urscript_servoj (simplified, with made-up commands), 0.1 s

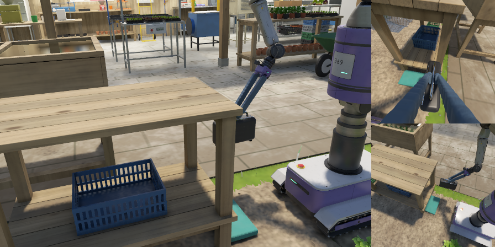R joints 54 77 128 140 54 -26, 526 -320 528, 60 6 -80, 9 -100 -1, 11. Torso joints 164. Camera 1306 1129 1160, -29 -88 -39, -95 32 -3
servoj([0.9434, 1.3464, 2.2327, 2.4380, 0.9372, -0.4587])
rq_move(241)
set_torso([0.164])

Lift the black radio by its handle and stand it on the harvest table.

servoj([0.9509, 1.2256, 2.3035, 2.3696, 0.8964, -0.4414])
rq_move(255)
